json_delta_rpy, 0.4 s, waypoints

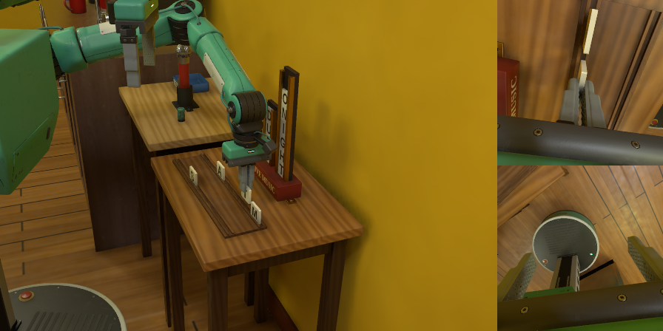R 456 -209 447, 0 0 -100, 0 -100 0, 110. L 630 50 72, 0 0 -100, -89 -45 0, 5. Base. Camera 671 -1078 725, -3 88 -47, 100 4 2

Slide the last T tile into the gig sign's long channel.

{"right": {"position": {"x": 0.0, "y": -0.1, "z": 0.0}, "rotation": {"roll": 0.0, "pitch": -0.1, "yaw": 0.0}}, "left": {"position": {"x": 20.9, "y": 30.0, "z": 147.7}, "rotation": {"roll": 0.3, "pitch": 0.4, "yaw": -1.0}, "grip": 0.00}}
